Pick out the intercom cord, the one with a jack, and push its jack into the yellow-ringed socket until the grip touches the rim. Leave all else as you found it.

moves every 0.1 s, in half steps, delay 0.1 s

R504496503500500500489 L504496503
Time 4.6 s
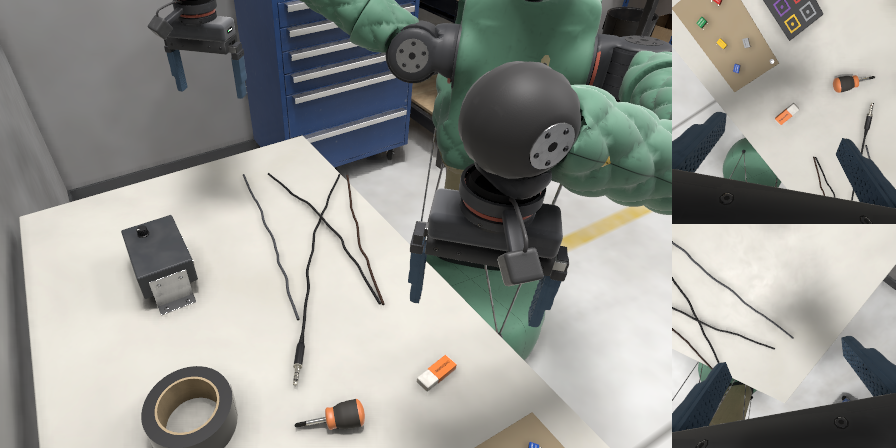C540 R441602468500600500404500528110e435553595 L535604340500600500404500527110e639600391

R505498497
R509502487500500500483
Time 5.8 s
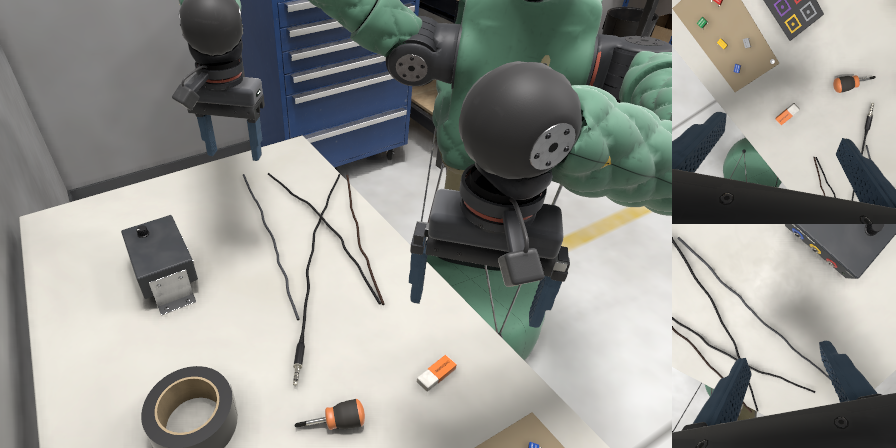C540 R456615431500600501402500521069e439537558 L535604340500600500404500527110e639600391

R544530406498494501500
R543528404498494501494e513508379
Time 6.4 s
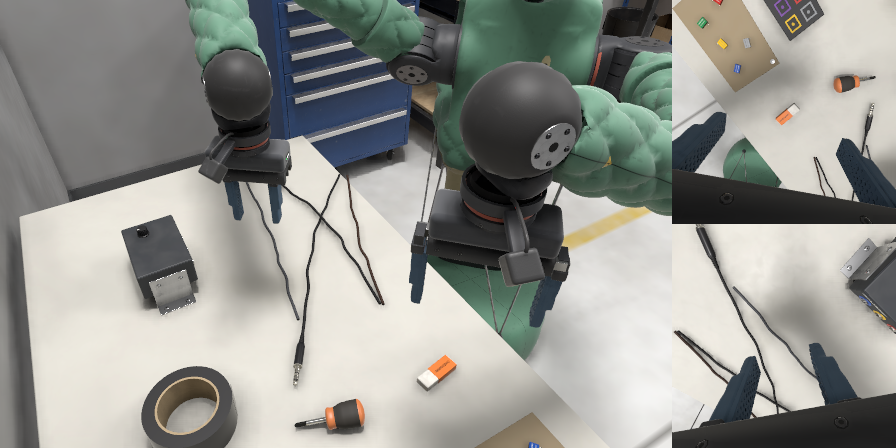C540 R468625401500600501401500514050e443539525 L535604340500600500404500527110e639600391

R542530407498494501500e516546384
R540532408498494501494
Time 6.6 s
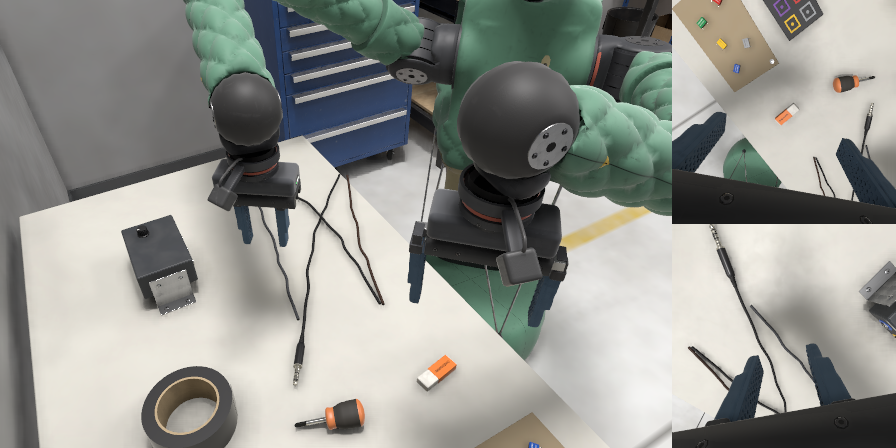C540 R472629392500600501401500512044e443543515 L534604340500600500404500527110e639600391

R541534410498494501500e535534388
R539536415e523556394
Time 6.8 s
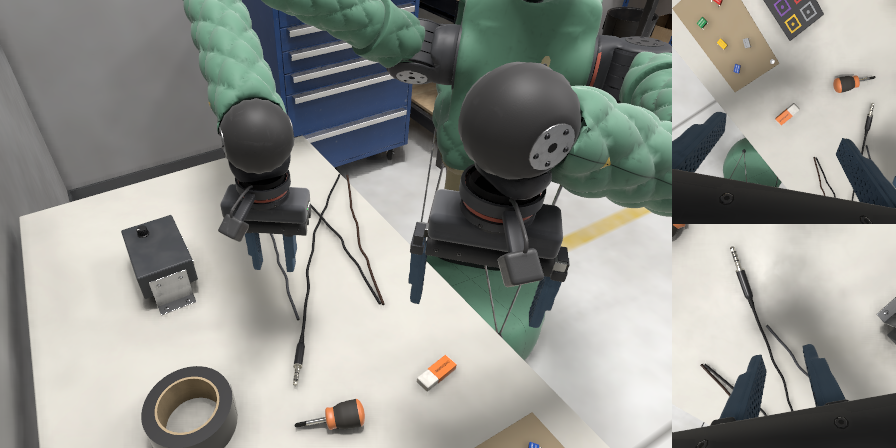C540 R476633382500600501401500510038e446545505 L535604340500600500404500527110e639600391

R533536425498496501500e519560405
R526534439
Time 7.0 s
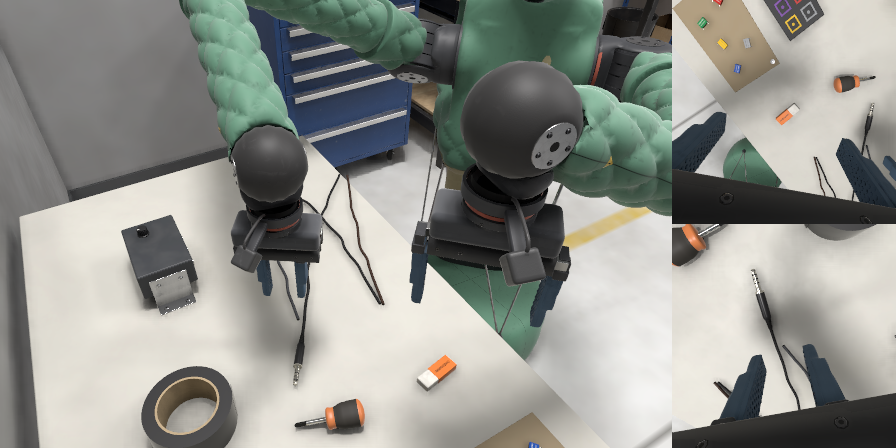C540 R480637373500600501400500509038e448549495 L535604340500600500404500527110e639600391

R520524457497498499500
R517516474
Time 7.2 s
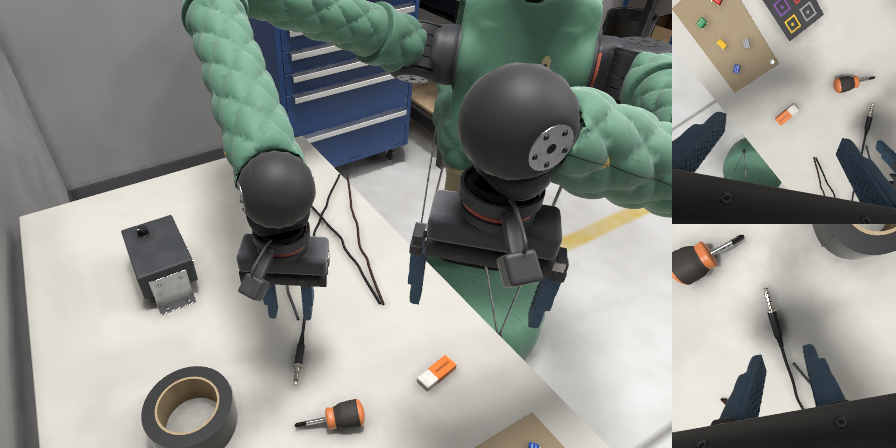C540 R482641367500600501400500508038e450553489 L534604340500600500404500527110e639600391

R508506489
L502496504
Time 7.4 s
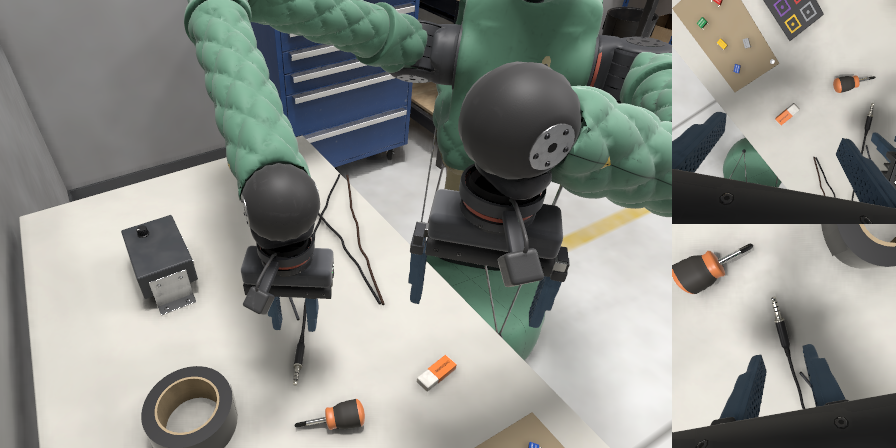C540 R483643365500600500400500507038e452554486 L535604340500600500404500527110e639600391

hold
R501498502
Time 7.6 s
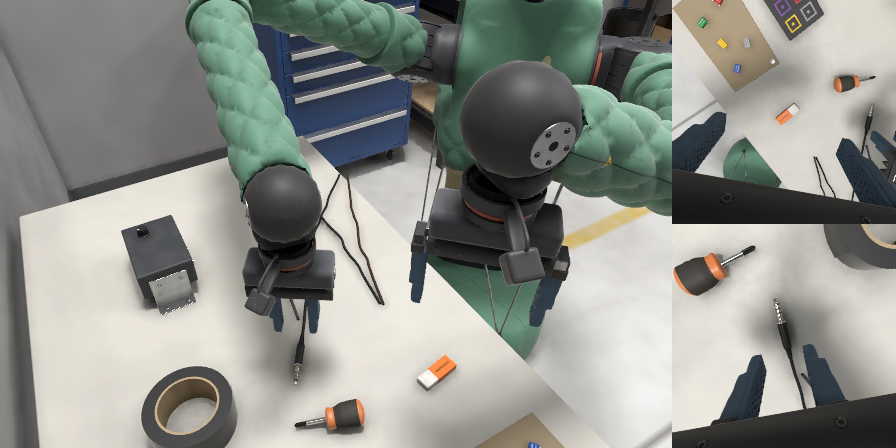C540 R484643365500600500400500507038e452554485 L535603340500600500404500527110e639600391

L503498501
hold
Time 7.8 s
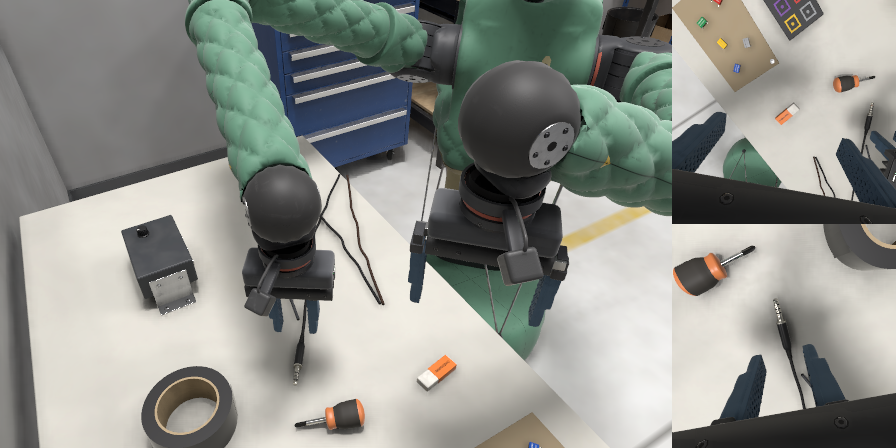C540 R484643365500600500400500507038e452555485 L534604340500600500404500527110e639600391

R503494501
R504492503
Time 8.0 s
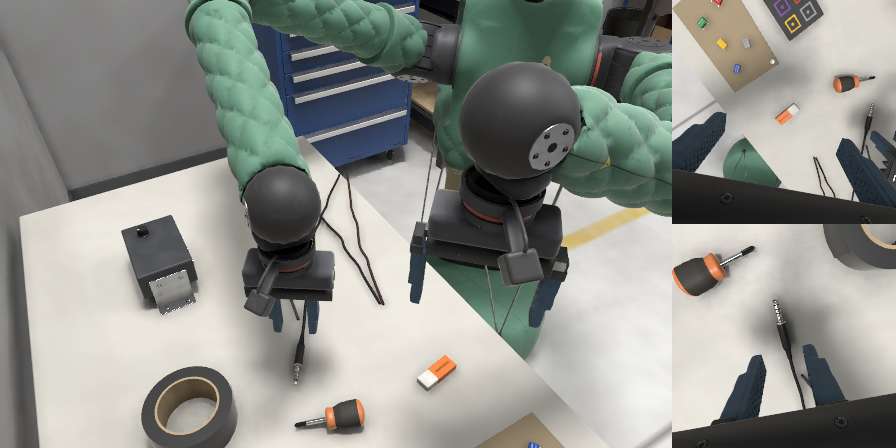C540 R483643365500600500400500507038e452555485 L535604340500600500404500527110e639600391

hold
hold
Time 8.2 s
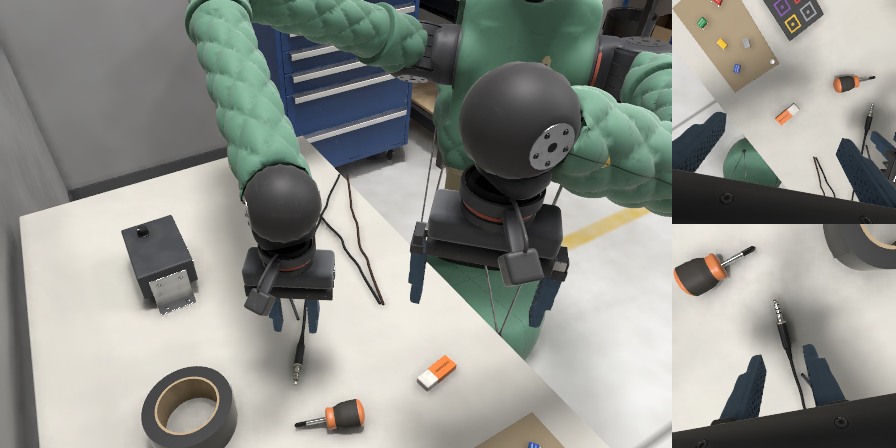C540 R484642365500600500400500507038e452554485 L535604340500600500404500527110e639600391

hold
R504504503501500502484
R504516503
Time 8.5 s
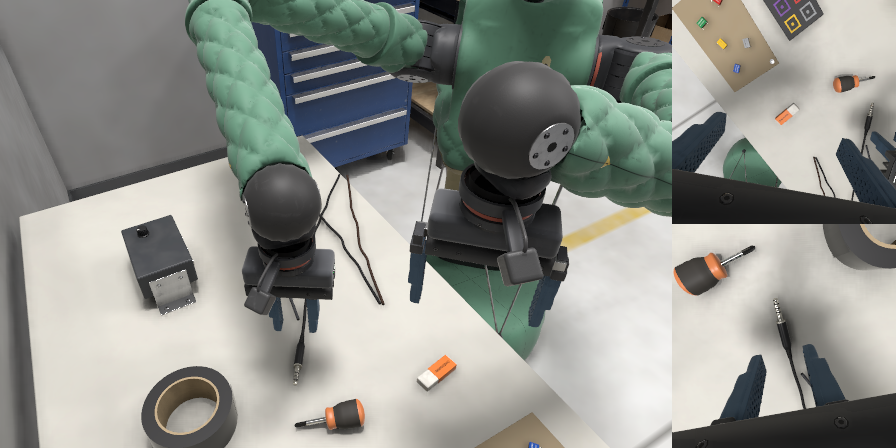C540 R484642365500600500400500507038e452554485 L534604340500600500404500527110e639600391

R502532504500498500500
R500546504
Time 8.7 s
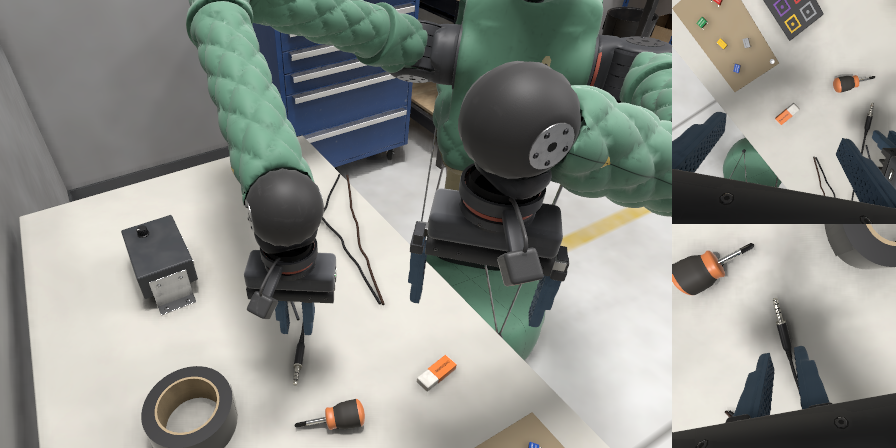C540 R484646365500600500400500507022e452555484 L535604340500600500404500527110e639600391

R500554504
R502550504
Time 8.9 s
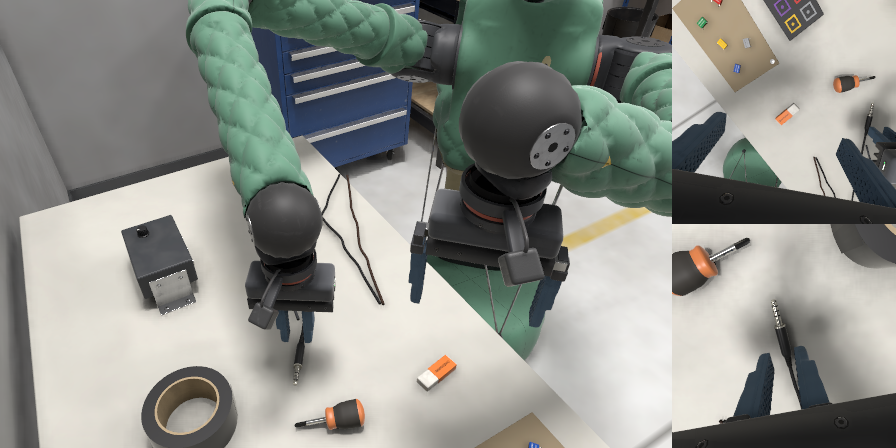C540 R483651366500600500400500507022e451557484 L535604340500600500404500527110e639600391

R504540503
R504532503
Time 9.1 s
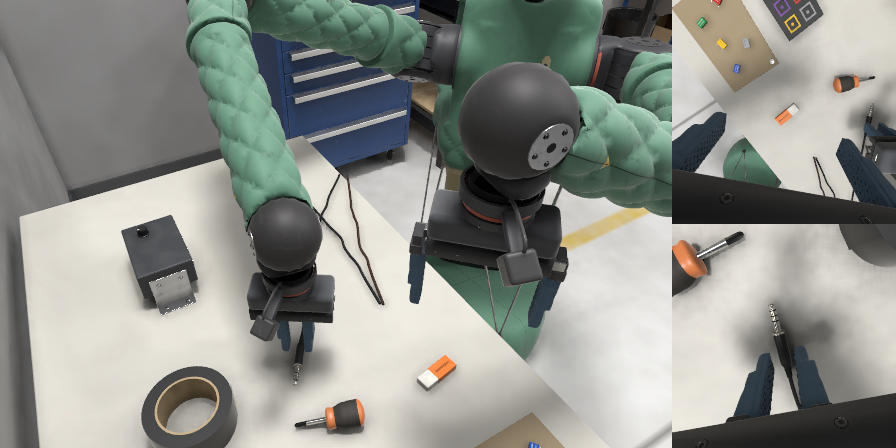C540 R483656366500600500400500507022e451559483 L534604340500600500404500527110e639600391

R503520501
R503510501
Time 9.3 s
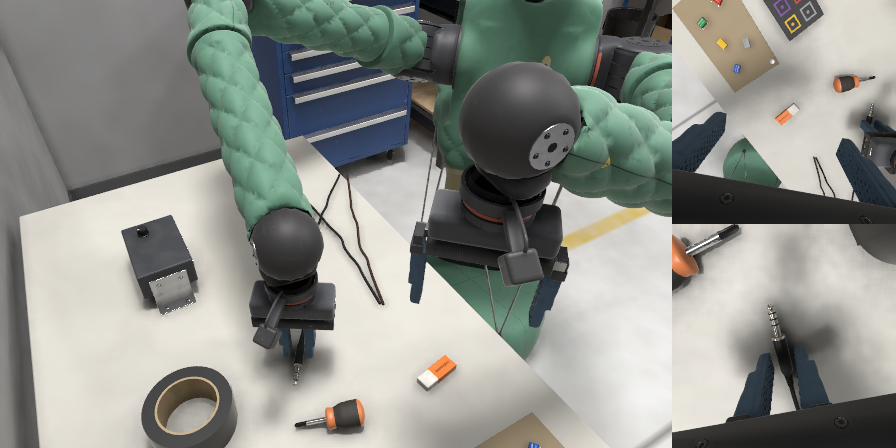C540 R483659366500600500400500507022e451560482 L535604340500600500404500527110e639600391

hold
hold
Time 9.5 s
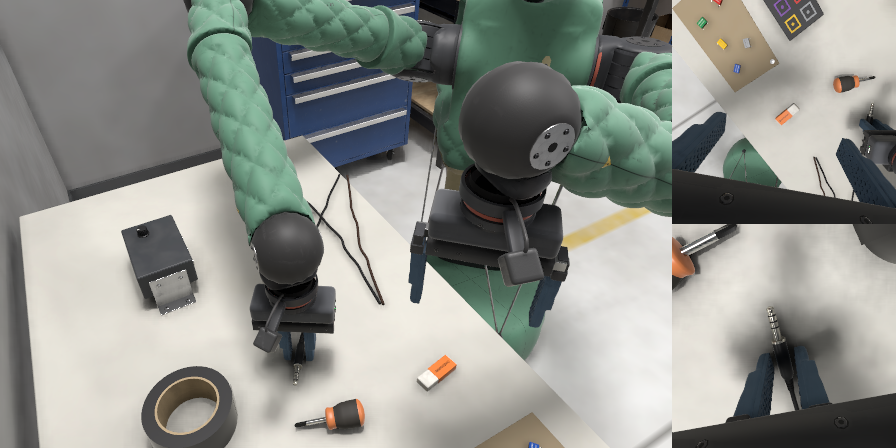C540 R484660366500600500400500507022e451561482 L535604340500600500404500527110e639600391

R501496502501500502478
hold
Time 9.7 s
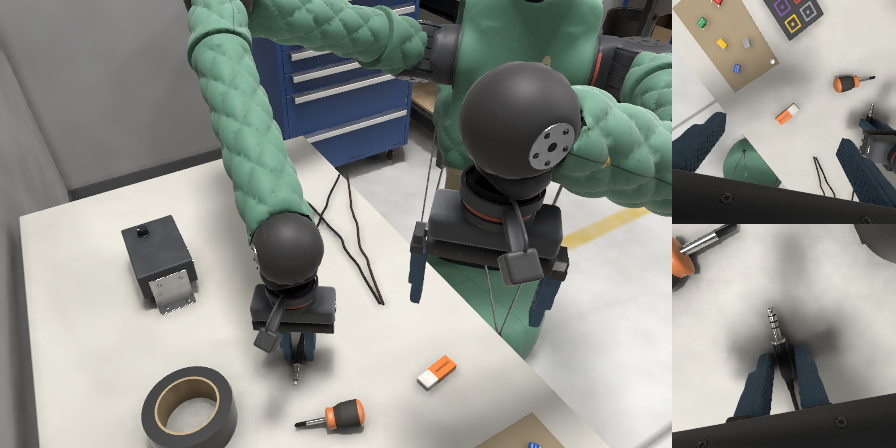C540 R484660366500600500400500507022e451561482 L535604340500600500404500527110e639600391

hold
hold
